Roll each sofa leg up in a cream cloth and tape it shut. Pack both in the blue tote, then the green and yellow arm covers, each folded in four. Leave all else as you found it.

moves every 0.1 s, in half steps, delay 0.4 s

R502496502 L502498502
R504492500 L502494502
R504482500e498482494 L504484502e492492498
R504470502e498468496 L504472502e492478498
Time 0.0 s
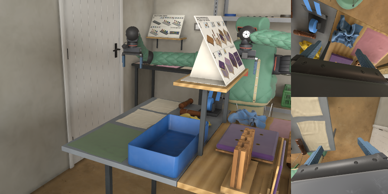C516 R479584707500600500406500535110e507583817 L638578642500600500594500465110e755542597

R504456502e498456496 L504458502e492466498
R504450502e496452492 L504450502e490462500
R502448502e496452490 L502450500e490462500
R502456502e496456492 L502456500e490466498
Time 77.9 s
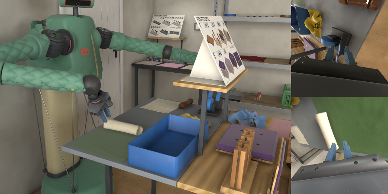C516 R456620563525587543457550425022e317550530 L605618684469576443536565567031e543571814

hold
L498496504500500500493
hold
L498498502500500500493
hold
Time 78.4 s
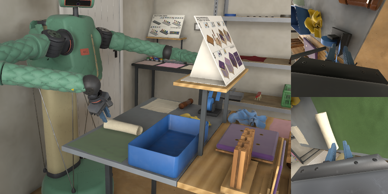C516 R456620563525587543457550425022e317550530 L606618684469576443536565567024e543571814

L500498502498500500497
hold
L500496504500500500497
hold
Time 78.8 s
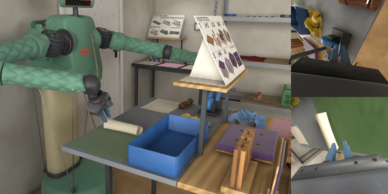C516 R456620563525587543457550425022e317550530 L605618684469576443536565567009e543571814

hold
hold
hold
L498494500504498498504
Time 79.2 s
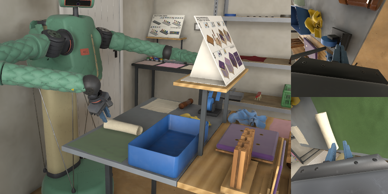C516 R456620563525587543457550425022e317550530 L605618684469576443536565567001e543571814

L496490496506498496500
L494484494508500494500
L494482494510500492500
L494478496512500492500
L496472498512500494500
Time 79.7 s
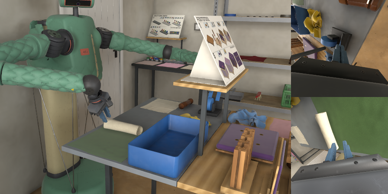C516 R456620563525587543457550425022e317550530 L605617683470577444536563568002e543571814

L498468500510500494500e512476478
L498468502510500494500
L500462506512500492500
L498462508512500492500
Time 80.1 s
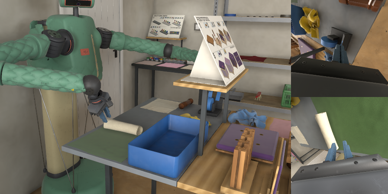C516 R456620563525587544457550425022e317550530 L604616681474583451539556573002e544568812

L500462506510500494500
L500468506510500496500
L500468506510500494500
L500470506508500494500
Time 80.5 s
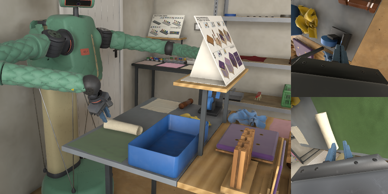C516 R456620563525587543457550425022e317549530 L604611680478588459542547578002e546562810

L500474506
hold
hold
hold
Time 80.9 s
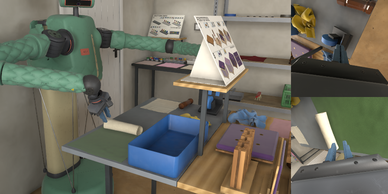C516 R456620563525587543457550425022e317549530 L603608681481592465543540581002e547558809

hold
L500490504500500500500
L500492504502500498500
L500498504504500498500
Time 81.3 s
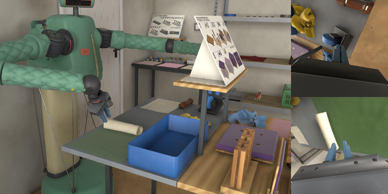C516 R456620563525587543457550425022e317549530 L603606681482593467544537582002e547557808

L500502502504500498500
L500508502506500496500
L498512502508500496500
L498518500508500496500
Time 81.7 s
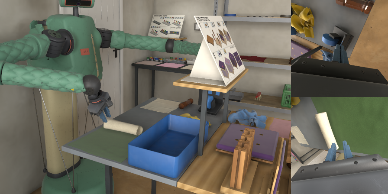C516 R456620563525587543457550425022e317549530 L603607681483593468544536582002e547557808

L498522498508500496500
L498520498508500496500
L498524498508500496500
L496522498506500496500
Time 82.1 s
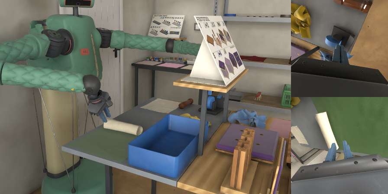C516 R455619563525587543457550425022e317549530 L603609681486595473545531584002e548557806

L496514498506500496500
L496506500
L498504500502500498500
L500502502502500498500
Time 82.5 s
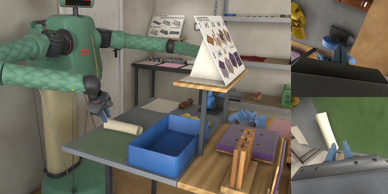C516 R456620563525587543457550425022e317549530 L603615680488597479546524585002e549558803

hold
hold
hold
hold
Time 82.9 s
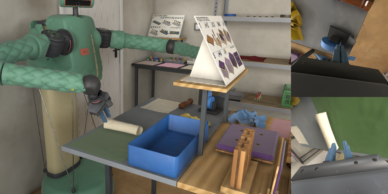C516 R456620563525587543457550425022e317549530 L603617679490598481546521586002e549558802

hold
hold
hold
hold
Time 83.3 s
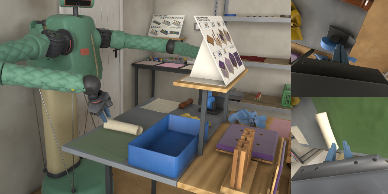C516 R456620563525587543457550425022e317549530 L603617679490598482546521586002e549558802

L496478506
L492458508
L486448508e504478496
L476446508
L462450504
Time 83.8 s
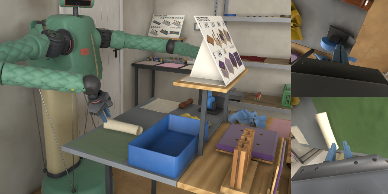C516 R456620563525587543457550425022e317549530 L603616679490598482546521586002e549558802

L452456499
L440462493
L430468489
L424476483498500502500
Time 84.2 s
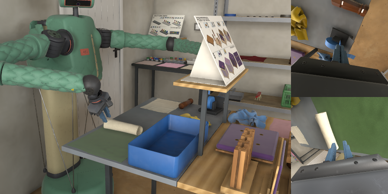C516 R456620563525587543457550425022e317550530 L599606680491598481546521586002e549553804

L420482479496500504500
L418490475492500506500
L414494469486502508500e500514496
L410498465484502510500e500516496
